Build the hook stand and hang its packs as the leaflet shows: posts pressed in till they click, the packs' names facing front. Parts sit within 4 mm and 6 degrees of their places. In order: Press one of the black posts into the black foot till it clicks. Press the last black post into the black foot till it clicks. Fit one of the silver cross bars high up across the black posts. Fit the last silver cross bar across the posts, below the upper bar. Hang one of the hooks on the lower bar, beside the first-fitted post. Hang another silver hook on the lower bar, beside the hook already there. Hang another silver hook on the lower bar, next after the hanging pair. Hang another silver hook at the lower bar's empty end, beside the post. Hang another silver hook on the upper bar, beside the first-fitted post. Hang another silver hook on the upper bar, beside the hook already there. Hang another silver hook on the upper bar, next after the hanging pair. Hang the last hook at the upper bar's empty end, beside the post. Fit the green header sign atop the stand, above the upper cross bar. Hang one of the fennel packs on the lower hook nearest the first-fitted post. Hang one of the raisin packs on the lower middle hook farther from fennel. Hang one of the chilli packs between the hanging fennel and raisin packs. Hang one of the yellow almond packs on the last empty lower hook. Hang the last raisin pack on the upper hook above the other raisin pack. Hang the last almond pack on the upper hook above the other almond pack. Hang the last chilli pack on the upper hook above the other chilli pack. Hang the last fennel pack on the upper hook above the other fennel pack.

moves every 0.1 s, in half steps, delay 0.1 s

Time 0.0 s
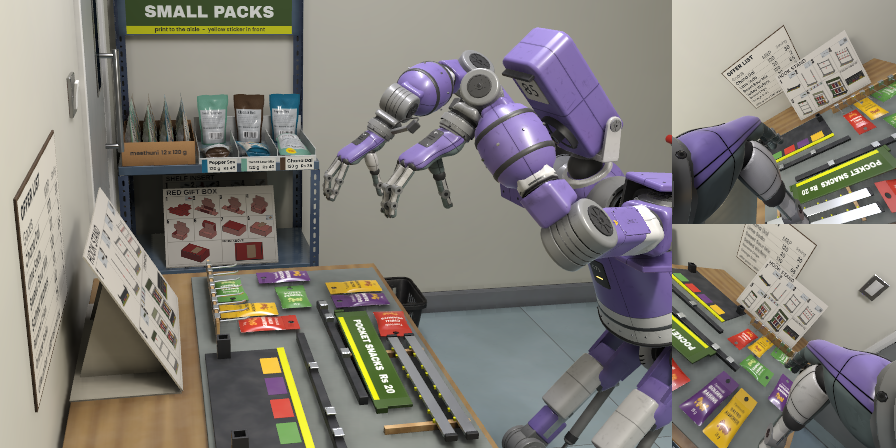C518 R512627704500600500406500465096t515488623i521606624m504606625r487607622e581570771 L536603603500600500593500536096t515512623i521394624m504394625r487393622e599606575

hold
R500494500 L500494500
R500482500e499490504 L500482500e501484502
R500466500e499476504 L503464501e503468503
R501452502e501466504 L503450501499500503500e502456506
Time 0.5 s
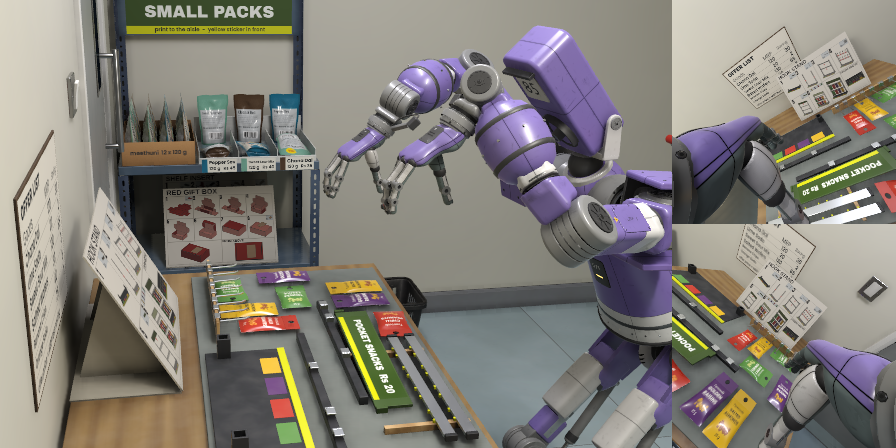C518 R512624704500600500407500465096t515488623i521606624m504606625r487607622e581569772 L536600603500600500593500536096t515512623i521394624m504394625r487393622e599604575

R503446501501500502500e503464503 L503446501e501454508
R502448499499500503500e503462503 L501450502e501456508
R500454500e503458501 L500456500e503458508
R500456500e502456499 L500456500e503460508
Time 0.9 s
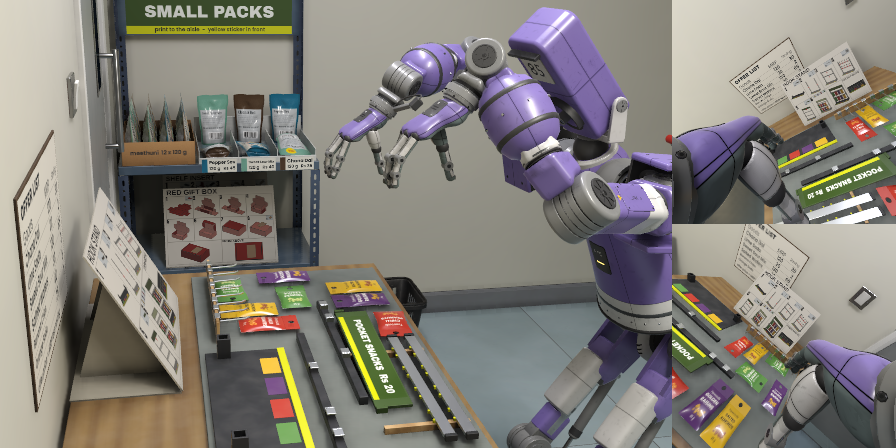C518 R512613704499600499406499465096t515488623i521606624m504606625r487607622e582562772 L536589604499600500593501536096t515512623i521394624m504394625r487393622e599595577

R500458500e501454497 L500456500e503460508
R500452500e503450497 L502452499e503458509
R500454500e503452497 L500456500e503460509
R500458500e503454497 L500460500e504464511
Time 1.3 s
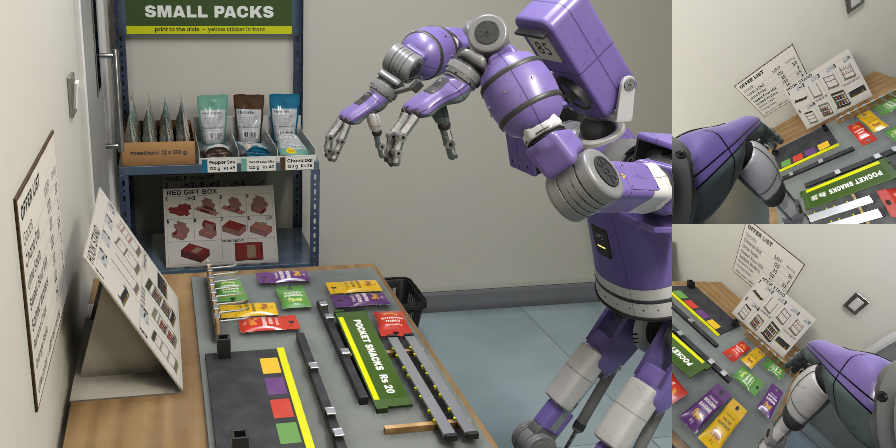C518 R512603704499600499406499465096t515488623i521606624m504606625r487607622e582552772 L536579604499600500593501536096t515512623i521394624m504394625r487393622e600586579

R500468500e501454496 L497466499e504468511
R497482499501500497500e496456495 L497480499e507476508
R497496499 L496498499501500497500
hold
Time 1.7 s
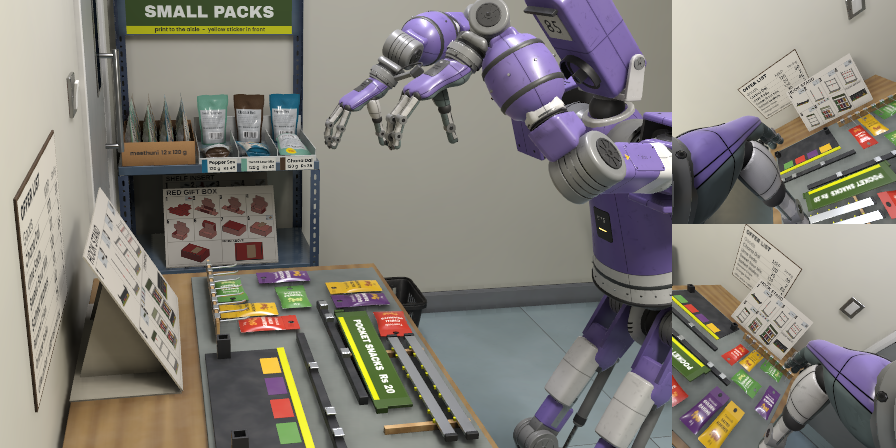C518 R512597704500600500407500465096t515488623i521606624m504606625r487607622e582542771 L536573604499600500593501536096t515512623i521394624m504394625r487393622e601579581

R500506500 L497508499
R500494500
hold
hold
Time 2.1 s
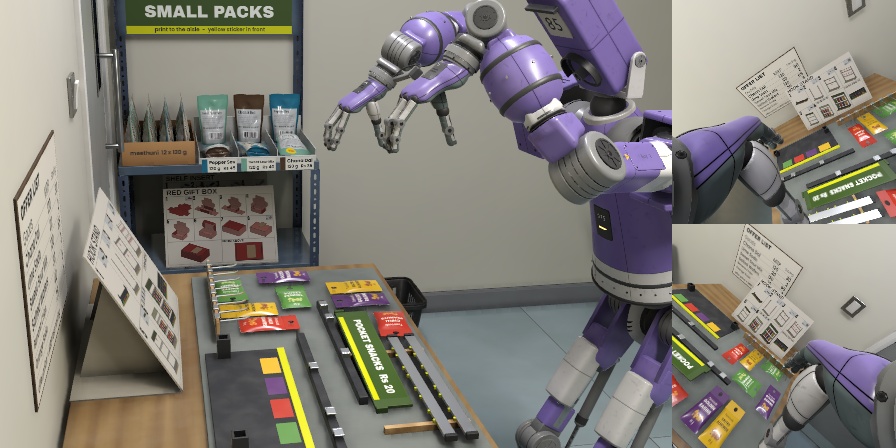C518 R512598704500600500407500465096t515488623i521606624m504606625r487607622e582542771 L536574603500600500593500536096t515512623i521394624m504394625r487393622e601579581

B504503501
B511509504
B519516506
B526523509
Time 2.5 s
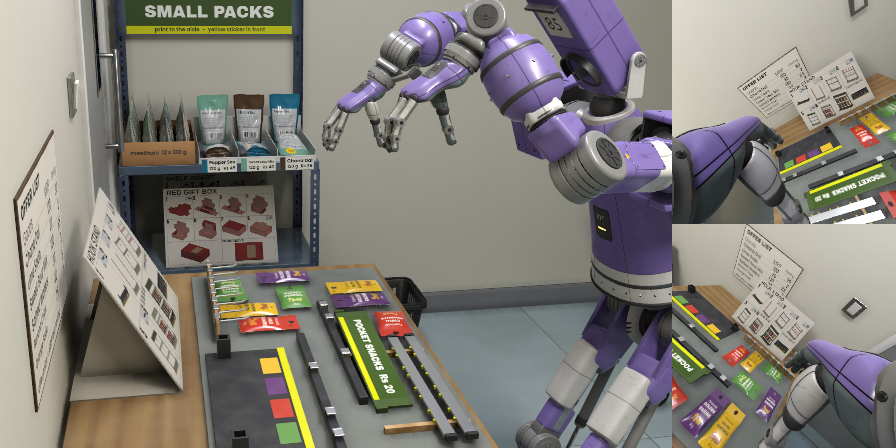C518 R510598701500600500407500464096t515488623i521606624m504606625r487607622e580542768 L535574600500600500593500536096t515512623i521394624m504394625r487393622e600579579

B533529511
B537532513
B540534513
B542536514
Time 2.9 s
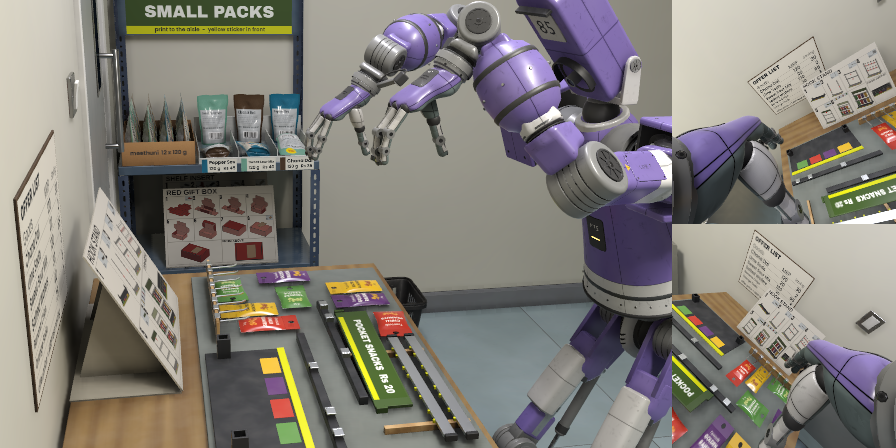C518 R501598679500600500408500461096t515488623i521606624m504606625r487607622e570542751 L529574579500600500592500539096t515512623i521394624m504394625r487393622e595579562

B541536514
B538533513
B534530512
B528525510
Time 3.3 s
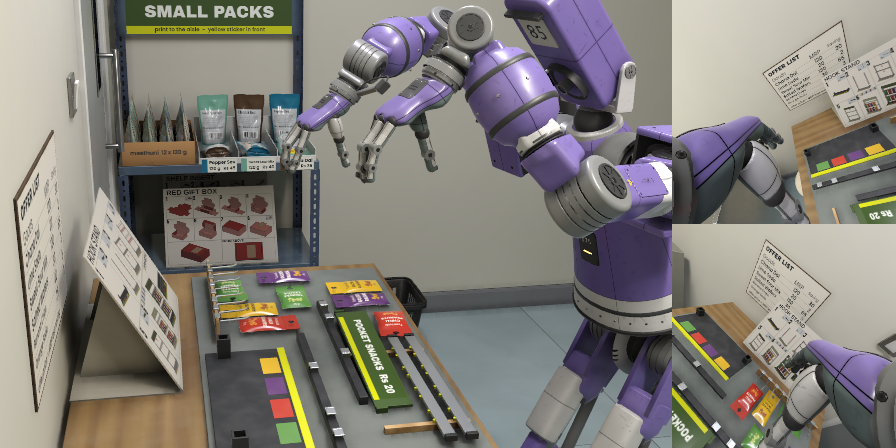C518 R490598653500600500410500457096t515488623i521606624m504606625r487607622e557542728 L522574554500600500590500543096t515512623i521394624m504394625r487393622e590579540

B521518507
B514512504
hold
hold
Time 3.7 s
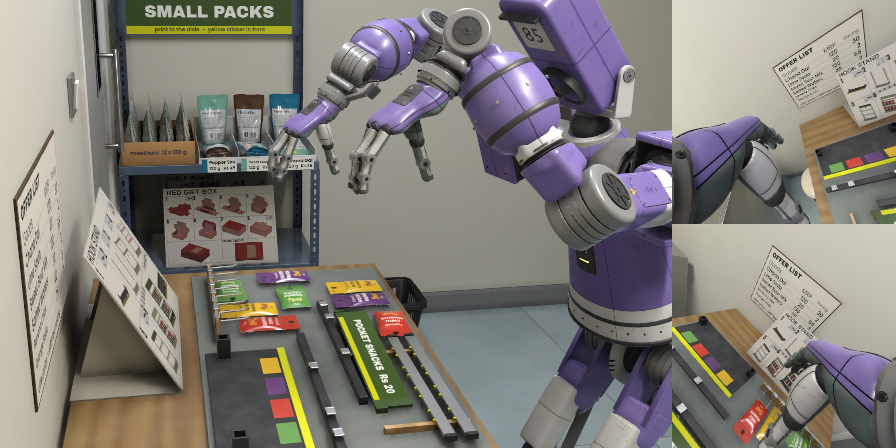C518 R486598640500600500410500456096t515488623i521606624m504606625r487607622e550541714 L519574542500600501590499545096t515512623i521394624m504394625r487393622e587579527

hold
hold
hold
hold
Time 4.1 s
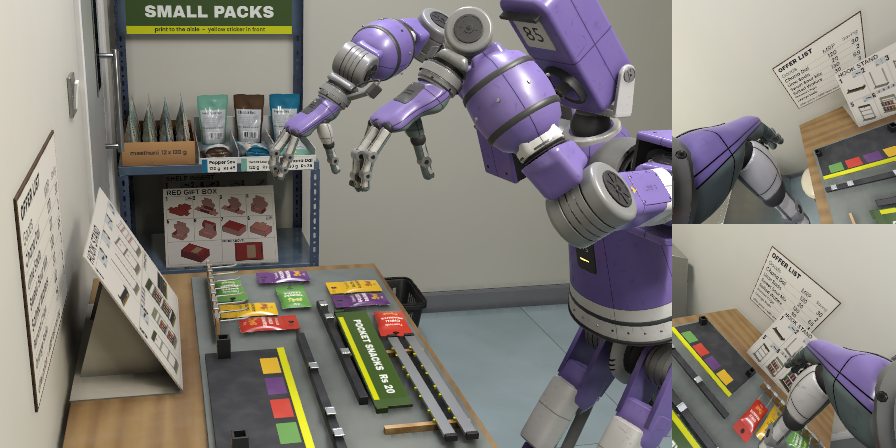C518 R486598641500600500410500456096t515488623i521606624m504606625r487607622e550542714 L520574544500600500590500544096t515512623i521394624m504394625r487393622e587579528

hold
hold
hold
Lr500502500
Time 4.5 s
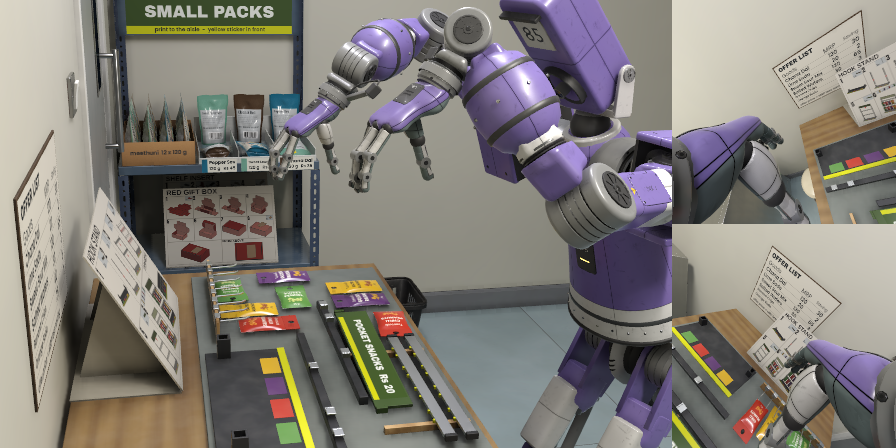C518 R486598641500600500410500456096t515488623i521606624m504606625r487607622e550542714 L520574543500600500590500545096t515512623i521394624m504394625r487393622e587579527

Li501500500m501500500r500520501
Li502500500r501551487
Li502500500m502500500r502562458
Lr502542447
Lr502516462
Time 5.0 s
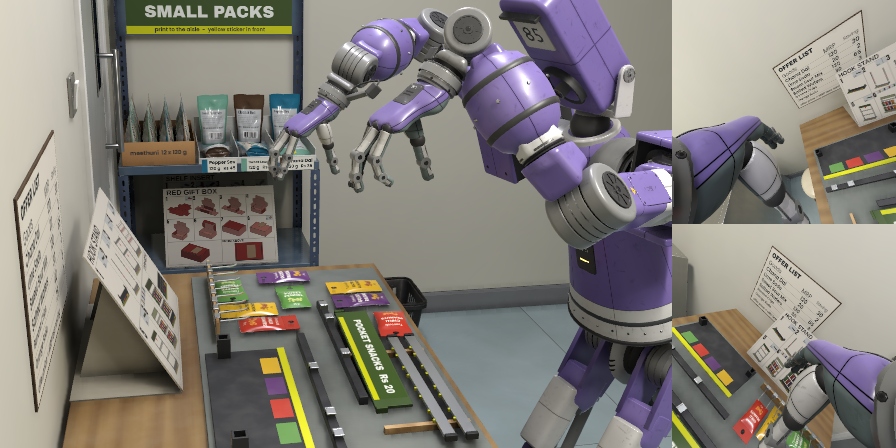C518 R486598641500600500410500456096t515488623i521606624m504606625r487607622e550542714 L520574543500600500590500545096t515512623i523395624m505394625r488445607e587579527

hold
Lr500500494
R501500504 L499506503t500497501i501506501m500503500
R513498523494498502500 L490532512500502500500t500492501i501511501m500508500e506510494
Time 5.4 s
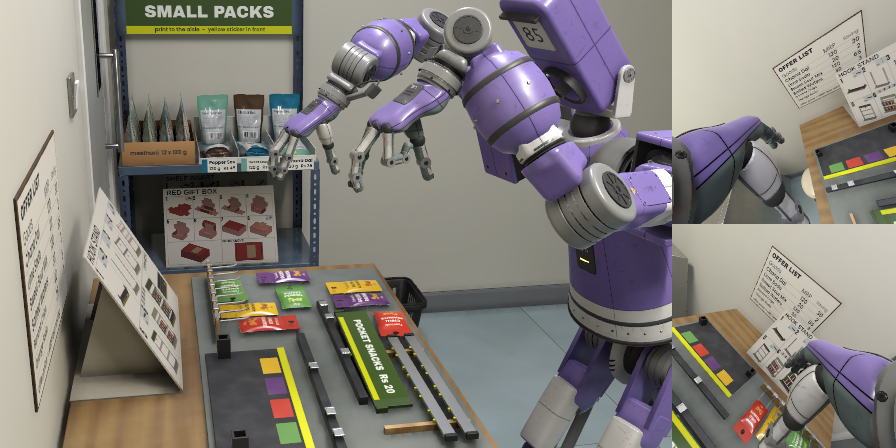C518 R486598641500600500410500456096t515488623i521606624m504606625r487607622e550542714 L520574543500600500590500545096t515512623i523394624m506394625r490461569e587579527

R524496544486496503500 L482562526500506500500t500488501i500514501m500512500e517516483
R532494559482494504500 L476588539498508501500t500488500i500512500m500512500e522518479
R535496562482494504500 L471602544498508501500t500489500i500511500m500512500e512530487
R531496551484496504500 L467612544500510500500t500488500i500511500m500512500e499548498
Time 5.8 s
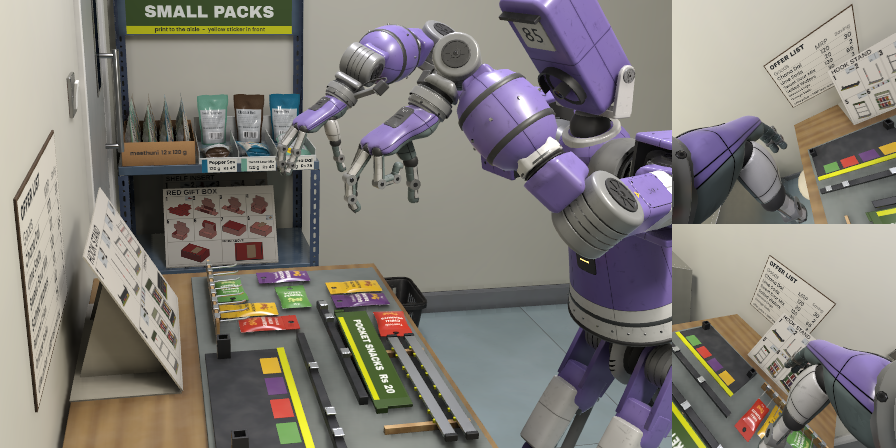C518 R490598648498600492412494454096t515488623i521606624m504606625r487607622e555551726 L517586548500600499591500541078t515500624i524409626m506406625r490460566e589582525

R521500535490496501500 L467614544500510500500t500486500i500512500m500512500e492560507
R511500519496498501500 L467614544500510500500t500488500i500512500m500512500e490562512
L467612544501510502500t500489500i500512500m500512500e488560515
L467614544501510502500t500490500i500506500m500512500
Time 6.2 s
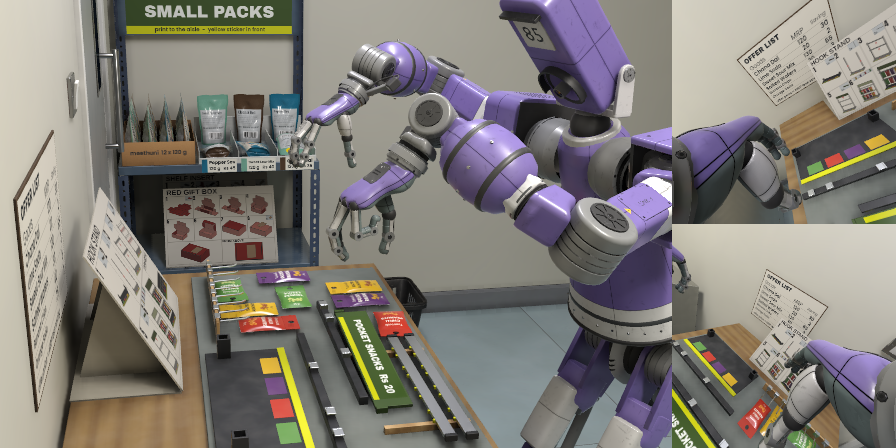C518 R495597655495598483413488452096t515488623i521606624m504606625r487607622e558569737 L510609557500600499594500535048t515485624i524424626m506420625r490460566e588593526

L467610546499510503500t500491500i500505500m500505500
L467612546498508501500t500497500m500504500
L467612546500510500500t500497500
L467612544500510500500t500494499i499505499m500505499r500500499
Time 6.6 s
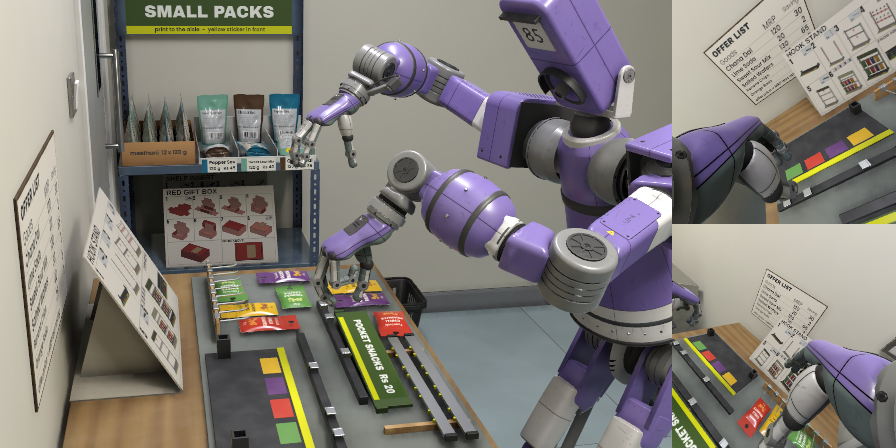C518 R495597656496599484413488452096t515488623i521606624m504606625r487607622e558569737 L503633567500600498596501529029t515475624i524432626m506430625r490460566e585605531

L469610543499508503500t500499500i500500499m500501500r501500500
L472614540499508503500i500499500
L477608532499508503500t500502500r500500501
L485594518
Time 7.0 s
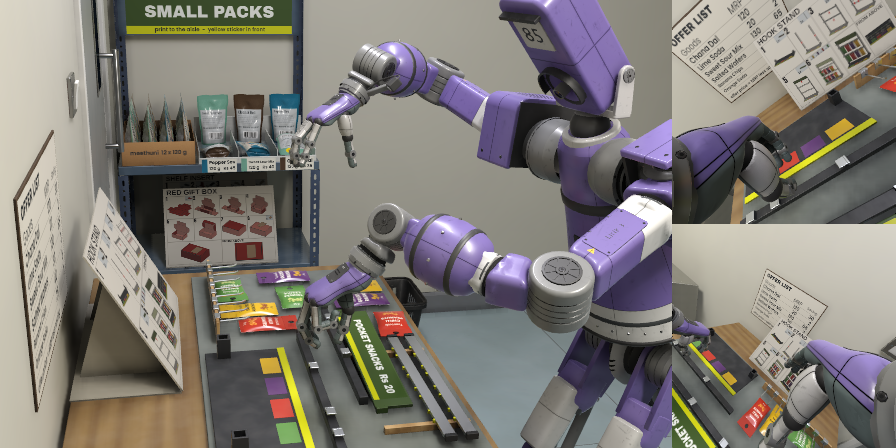C518 R495597656496599484413488452096t515488623i521606624m504606625r487607622e558569737 L496656576500600498598501522024t515473624i524434625m506433625r490460566e583617539

L494572508
L498542501
L500514500500500500500
hold
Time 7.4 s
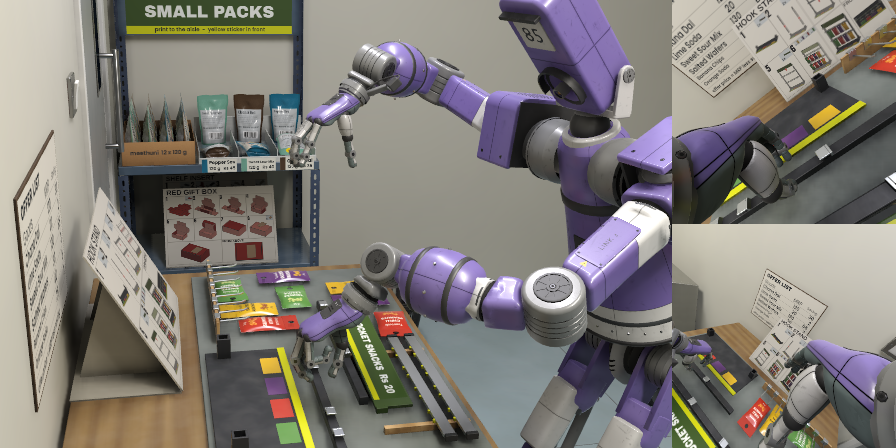C518 R495597656496599484413488452096t515488623i521606624m504606625r487607622e558569737 L495672579499600497598502520026t515474624i524432625m506433625r490460566e583624544

hold
hold
L501516497
L502530495
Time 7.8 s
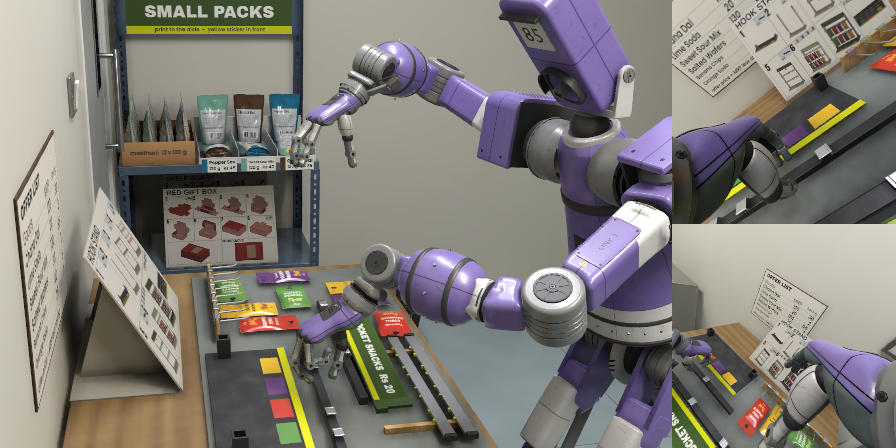C518 R495597656496599484413488452096t515488623i521606624m504606625r487607622e558569737 L495672578499600497598501520026t515474624i524432625m506433625r490460566e583624544

L503532497502500499500
L501524497
hold
hold
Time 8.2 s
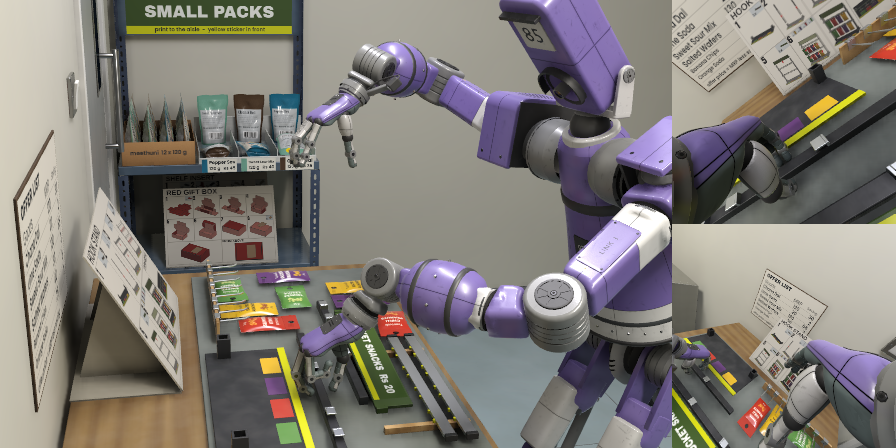C518 R495597656496599484413488452096t515488623i521606624m504606625r487607622e558569737 L495678578500600498598501520026t515474624i524432625m506433625r490460566e584627544

L501500502
hold
L500502500
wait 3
L500502500
hold
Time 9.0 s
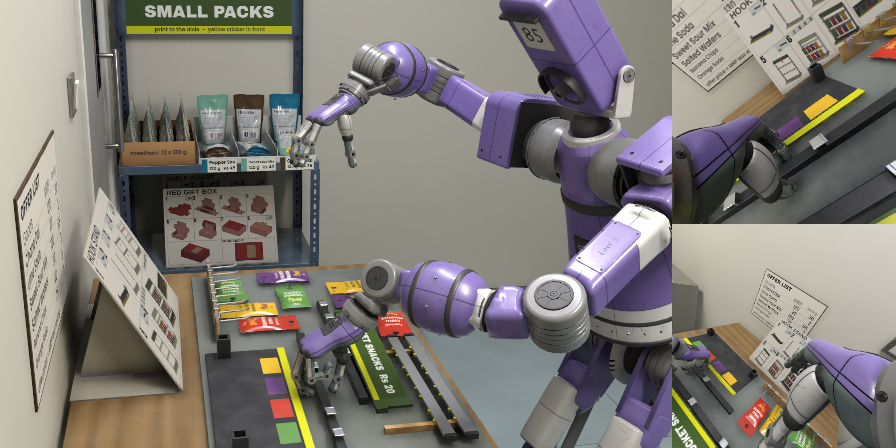C518 R495597656496599484413488452096t515488623i521606624m504606625r487607622e558569737 L495678578499600498598501520026t515474624i524432625m506433625r490460566e585627545

hold
hold
L500502500e499494498
hold
hold
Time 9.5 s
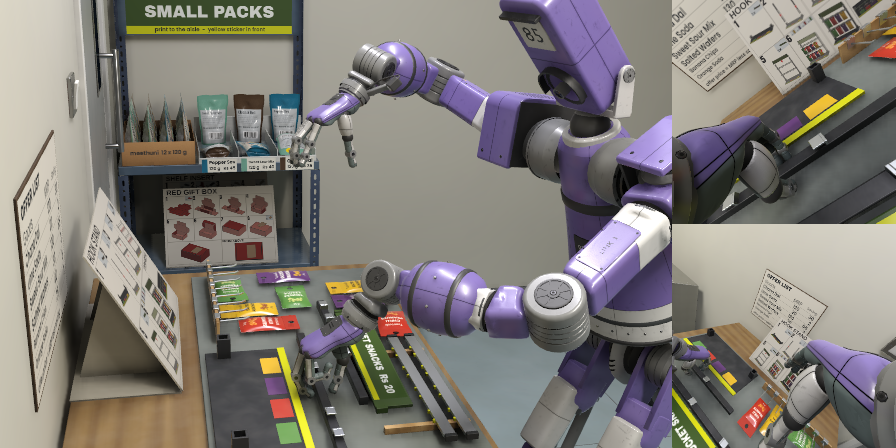C518 R495597656496599484413488452096t515488623i521606624m504606625r487607622e558569737 L495679578499600498598501520026t515474624i524432625m506433625r490460566e584627544

L500504500
Lt500500501
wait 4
L500502500t500498500i500501500m500501500
Lt500494500i500505500m500505500
L499500498
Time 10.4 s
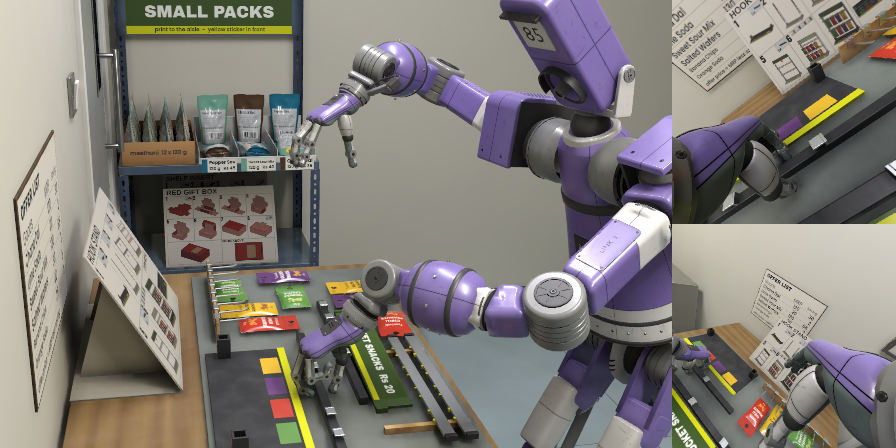C518 R495597656496599484413488452096t515488623i521606624m504606625r487607622e558569737 L495679578500600498598501520025t515473625i524433625m506433625r490460566e584626544

Lt500493500i500505500m500505500
Lt500493500i500506500m500501500
Lt500494500i500506500m500499500
Lt500497499i500502499m500501499
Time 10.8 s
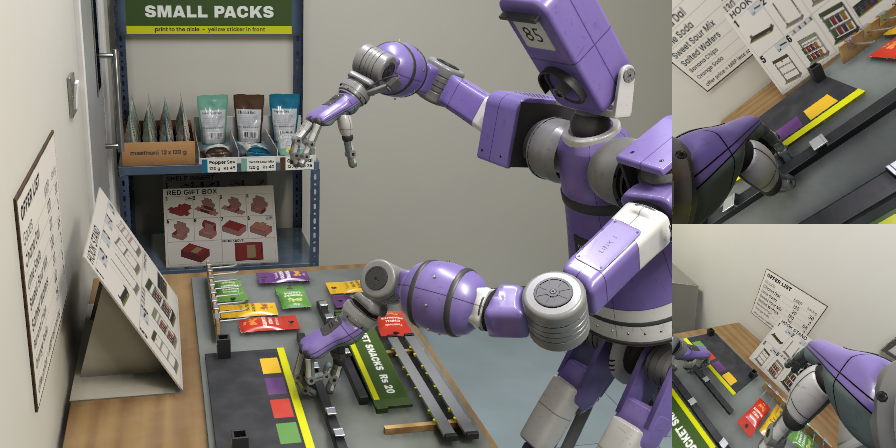C518 R495597656496599484413488452096t515488623i521606624m504606625r487607622e558569737 L495678578499600498598501520014t515467625i524438626m506437626r490460566e584626544

L500502500t501493497i499504498m500504498r500500499
Lt501488496i499506498m500506498r500500497
Lt501486495i498508498m500507498
Lr500500497
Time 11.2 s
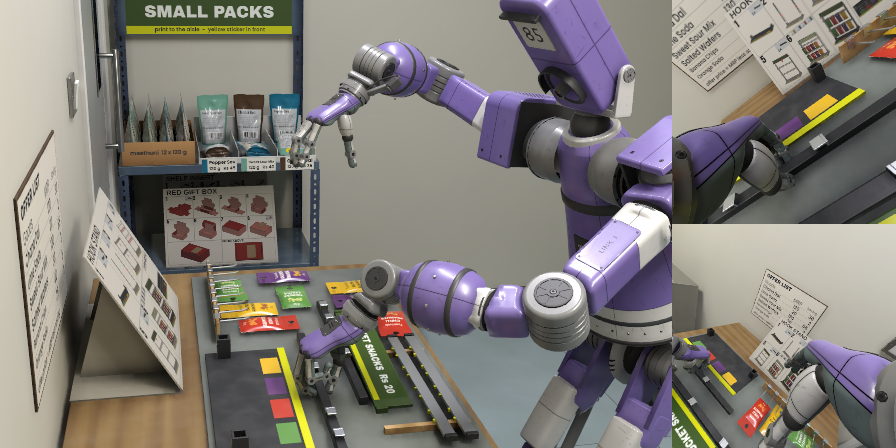C518 R495597656496599484413488452096t515488623i521606624m504606625r487607622e558569737 L495679578499600498598501520012t515466625i524439626m506438625r490460565e584626544

Lr500500497
hold
Lr500500497
hold
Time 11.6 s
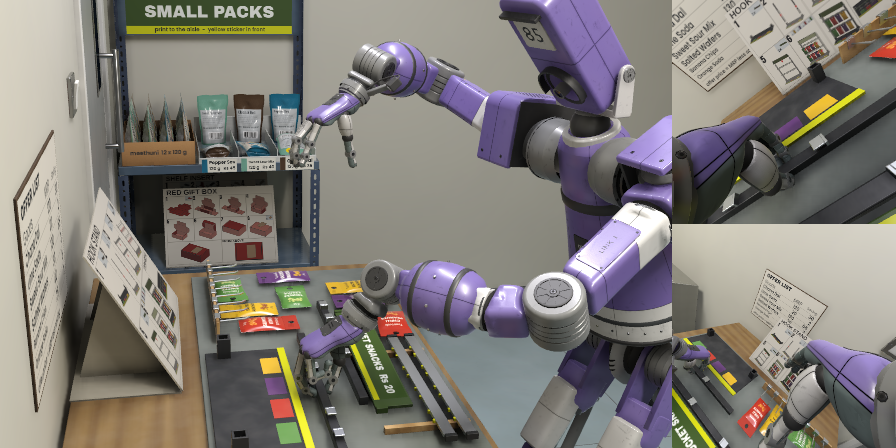C518 R495597656496599484413488452096t515488623i521606624m504606625r487607622e558569737 L495679578499600498598501520011t515465624i523439626m506439625r490460561e584626544

Lr500499497
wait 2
L500474500r500499498
L499446498498502501500
L493418487488510508500
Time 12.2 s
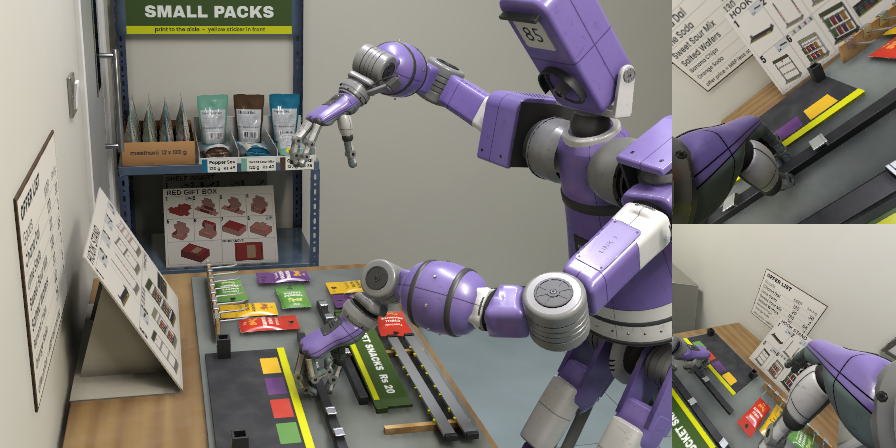C518 R495597656496599484413488452096t515488623i521606624m504606625r487607622e558569737 L495677578500600498598501520011t515465624i523439626m506439625r490459558e584626544

L489408474478520514500r500499499
L482414462468528522500e505454462
L477426455460534525500
L478432451459536527500
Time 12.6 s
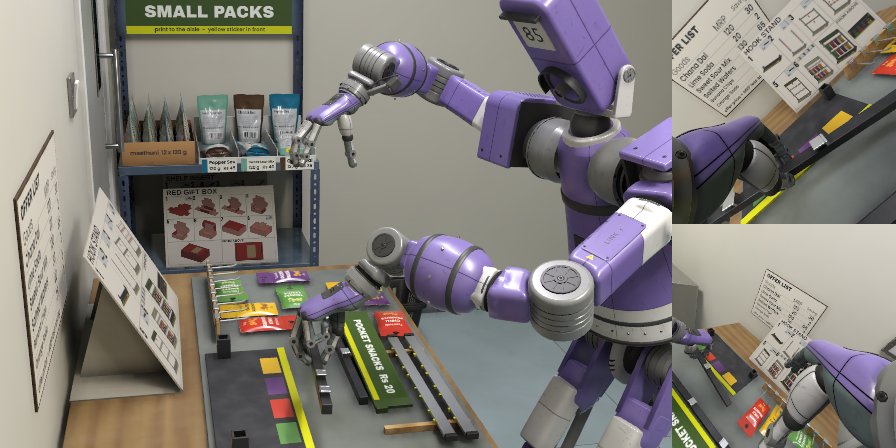C518 R495597656496599484413488452096t515488623i521606624m504606625r487607622e558569737 L492660573488598484599513507011t515465624i523439626m506439625r490457556e584618538

L478434451459536527500
L478436451459536527500
L478438451459536527500
L480440450459536527500
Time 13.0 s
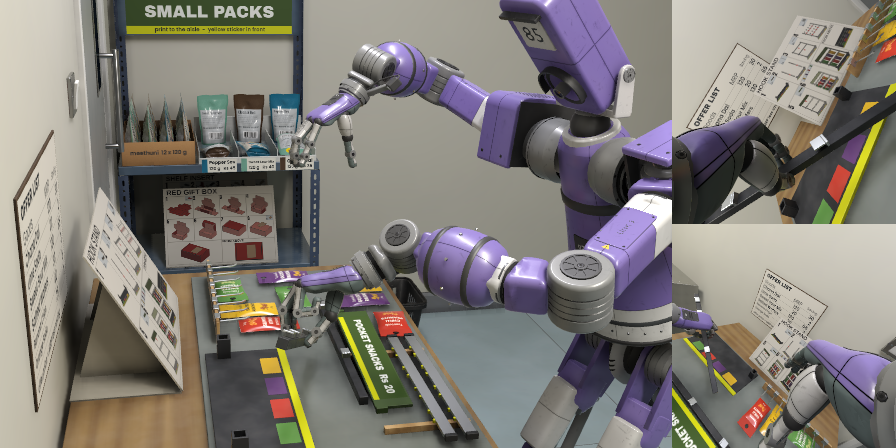C518 R495597656496599484413488452096t515488623i521606624m504606625r487607622e558569737 L486645561462585463592530474011t515465624i523439626m506439625r490457556e589611530

L479440448459534527500e530468466
L477440449459534527500
R500500500 L476440445459536527500
L478440444461536527500
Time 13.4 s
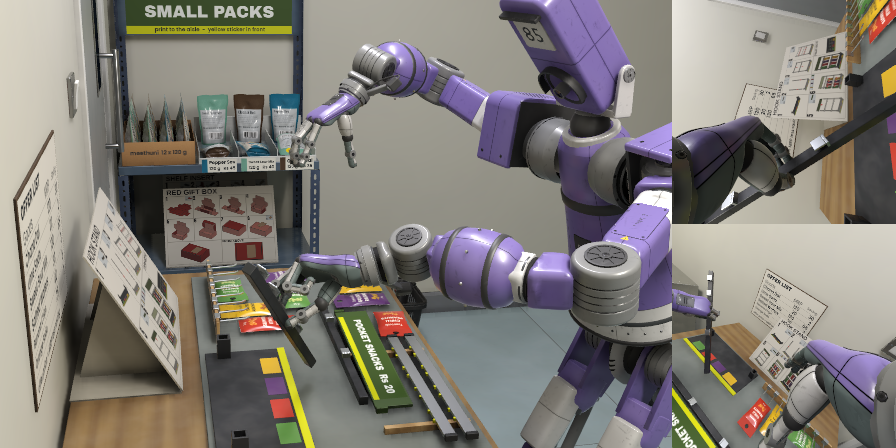C518 R495597656496599484413488452096t515488623i521606624m504606625r487607622e558569737 L480632550436561453575534443011t515465624i523439626m506439625r490457556e595605523

L478438444461536527500
L478440444459536527500
L476440445459536527500
L475438441457536528500
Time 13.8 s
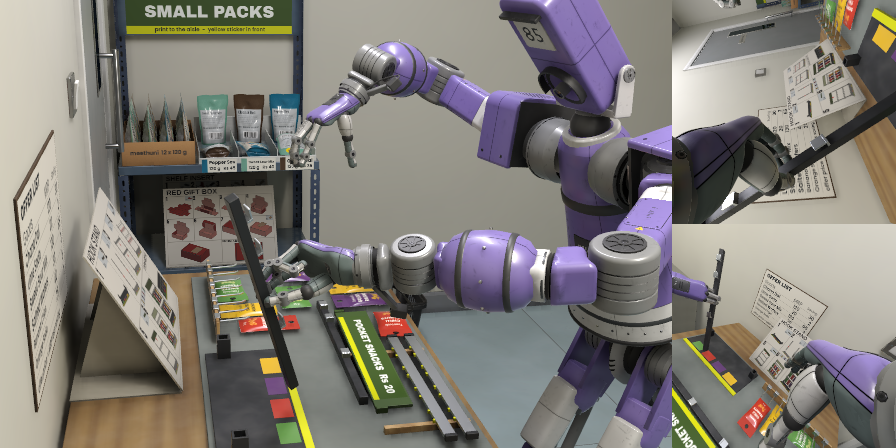C518 R495597656496599484413488452096t515488623i521606624m504606625r487607622e558569737 L475618539415533459550526417011t515465624i523439626m506439625r490457556e599600519

L474446446459536527500
L478474451464532524500
L482510462473526518500
L490534478485514512500
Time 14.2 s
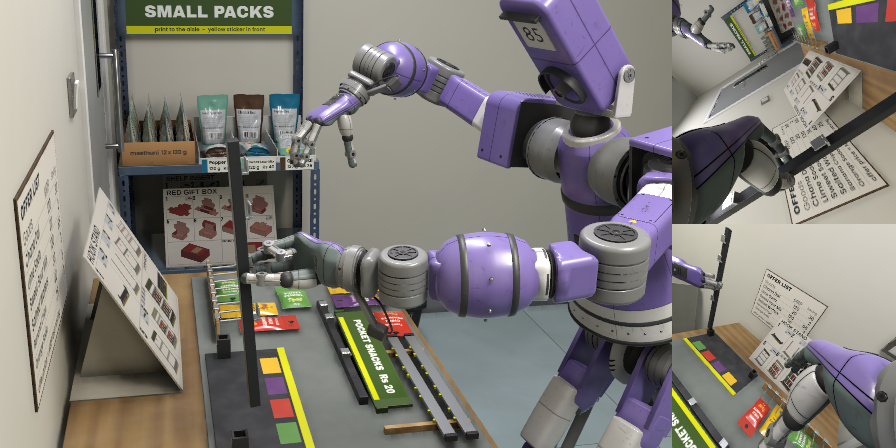C518 R495597656496599484413488452096t515488623i521606624m504606625r487607622e558569737 L469607528403505477524506403011t515465624i523439626m506439625r490457556e594598522

L497540492
L500528500
hold
L500498500
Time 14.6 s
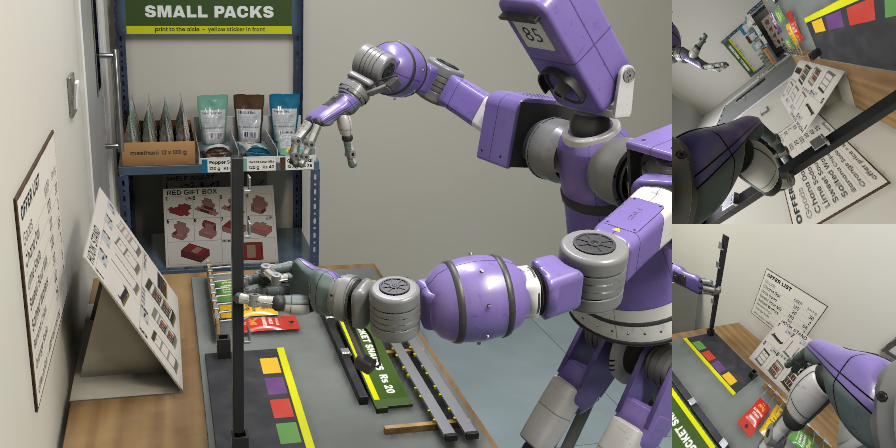C518 R495597656496599484413488452096t515488623i521606624m504606625r487607622e558569737 L468614526401499483517501401011t515465624i523439626m506439625r490457556e590603526

hold
hold
Lt501488496
hold
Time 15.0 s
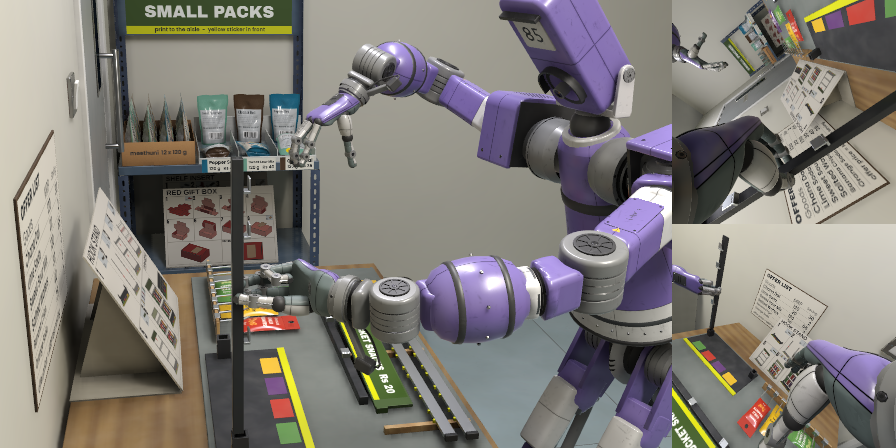C518 R495597656496599484413488452096t515488623i521606624m504606625r487607622e558569737 L467614525402499483517501402011t515465624i523439626m506439625r490457556e590603526

hold
hold
L501500502
L500502506
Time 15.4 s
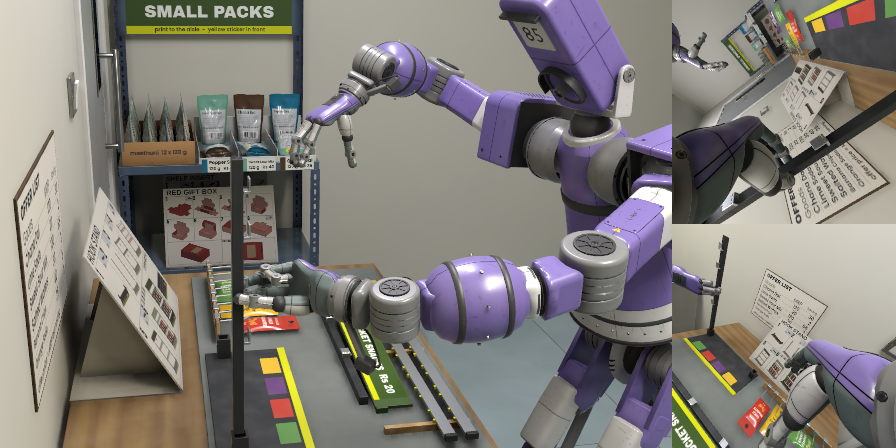C518 R495597656496599484413488452096t515488623i521606624m504606625r487607622e558569737 L468614525402499482517501402011t515465624i523439626m506439625r490457556e590603526

L499506509
L500508506
L499510503
L500510500
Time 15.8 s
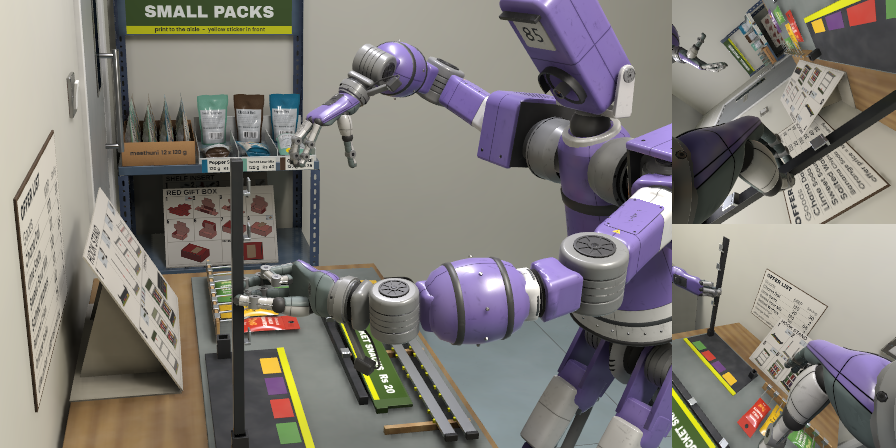C518 R495597656496599484413488452096t515488623i521606624m504606625r487607622e558569737 L467615527402499483517501402011t515465624i523439626m506439625r490457556e590604526

L500510500
L500510500
L500510500
L500510500
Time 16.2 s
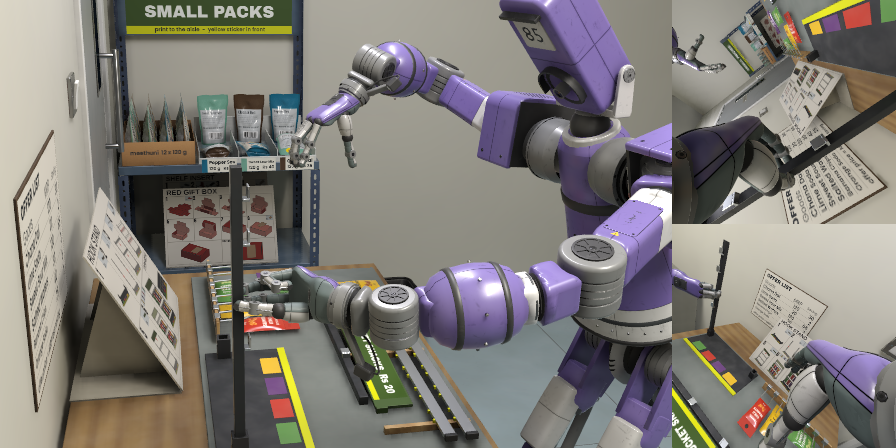C518 R495597656496599484413488452096t515488623i521606624m504606625r487607622e558569737 L467617527402499483517501402011t515465624i523439626m506439625r490457556e589605527

L500510500
L501510502
L501508502t500488497i500507497m499507497
L500504500
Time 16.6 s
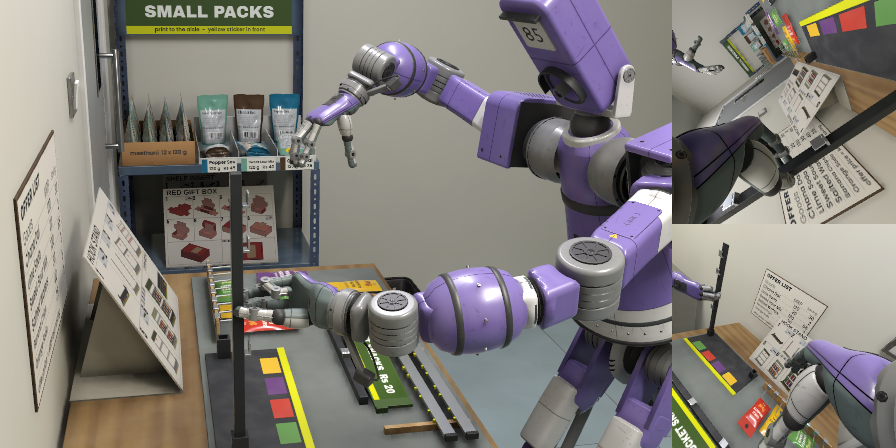C518 R495597656496599484413488452096t515488623i521606624m504606625r487607622e558569737 L467619527402499483517501402011t515465624i523439626m506439625r490457556e589606528

hold
hold
L500504500
L500510500t501481493i498509497m500508496
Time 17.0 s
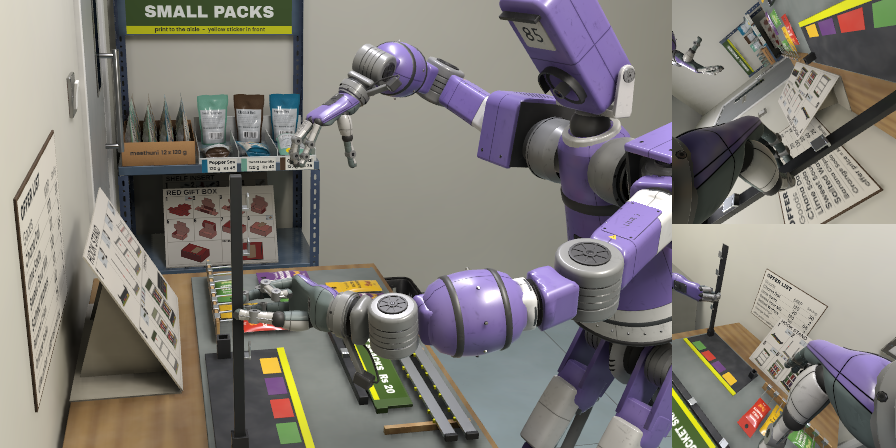C518 R495597656496599484413488452096t515488623i521606624m504606625r487607622e558569737 L467620527402499483517501402011t515466625i524440625m506440625r490457556e589606528

L500514500t501478491i498510496m500510495
L499516498500502500500t501477491i498511496
L500518500
L500518500
